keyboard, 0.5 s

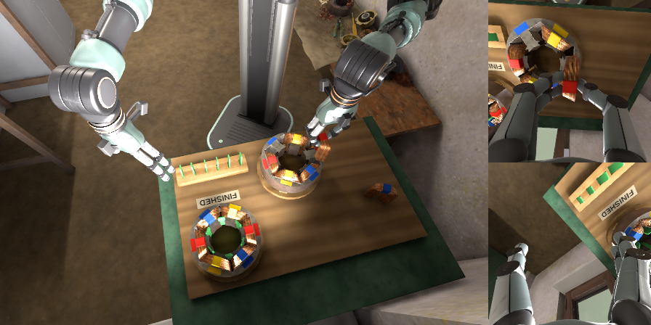R -245 536 278, 0 100 0, 91 0 -42, 126, tips 0 -75 146, 12 74 147, -12 74 147. L 204 567 362, -2 100 -1, 97 2 24, 16, tips 0 18 146, 12 -15 147, -12 -16 147. Base. Camera 756, 0 89 45, 100 0 0

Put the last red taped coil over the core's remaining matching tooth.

L> a1 f15 w1 x15
